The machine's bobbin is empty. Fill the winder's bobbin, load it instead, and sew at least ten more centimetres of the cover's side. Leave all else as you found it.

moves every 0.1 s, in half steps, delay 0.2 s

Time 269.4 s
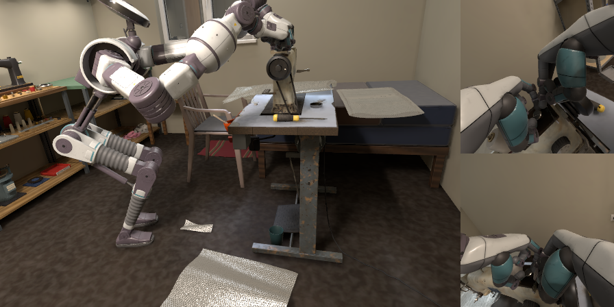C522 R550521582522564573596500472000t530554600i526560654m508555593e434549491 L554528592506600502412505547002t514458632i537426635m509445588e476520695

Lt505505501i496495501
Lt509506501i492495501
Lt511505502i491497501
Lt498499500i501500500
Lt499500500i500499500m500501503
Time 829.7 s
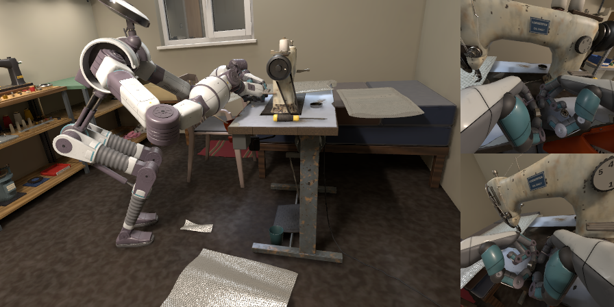C522 R526588635507568573600500490011t524536633i526581635m508554593e435574501 L527589639486578438402500522008t525462633i527424635m509444578e434600750

R497500503507510498500
R500500502506510499500
R500500500
hold
hold
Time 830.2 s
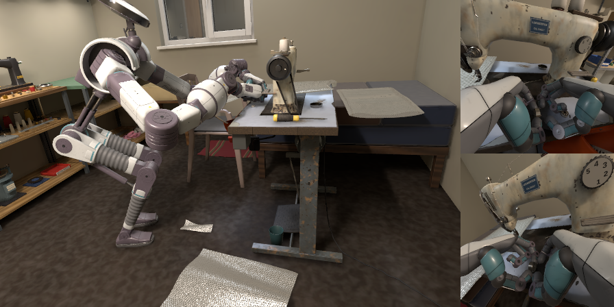C522 R526587635513564576598501482011t524536633i526581635m508554593e434578502 L527589639486578438402500522008t525462633i527424635m509444578e434600750

hold
hold
R501500502
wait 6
R500502502
hold
hold
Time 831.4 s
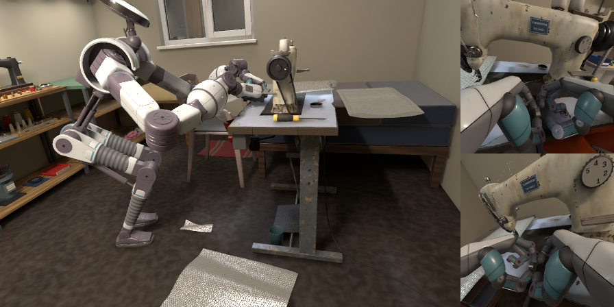C522 R526587636513564576598500482011t524536633i526581635m508554593e434578503 L527589639486578438402500522008t525462633i527424635m509444578e434600750

hold
hold
hold
hold
R498500501
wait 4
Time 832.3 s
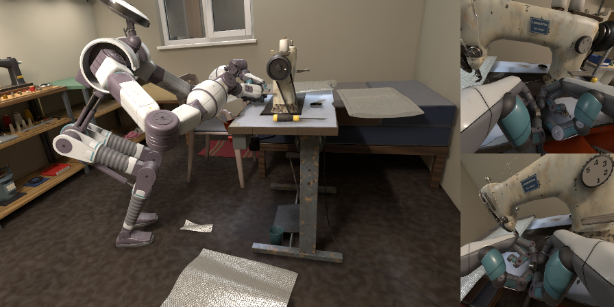C522 R526588636513564576598500482011t524536633i526581635m508554593e434578503 L527589639486578438402500522008t525462633i527424635m509444578e434600750

R498500501
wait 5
Ri499500500
hold
hold
R498500501
hold
hold
hold
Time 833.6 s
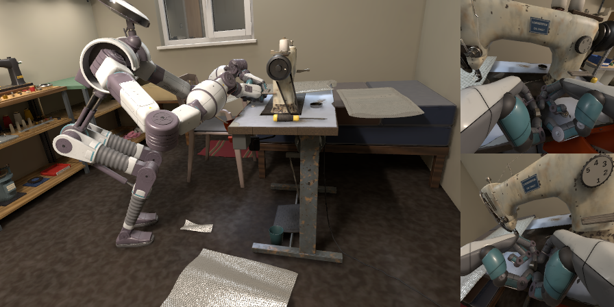C522 R525587636513564576598500482012t524536633i526581635m508554593e434578503 L527589639486578438402500522008t525462633i527424635m509444578e434600750

hold
R498500501
Ri500499500
hold
hold
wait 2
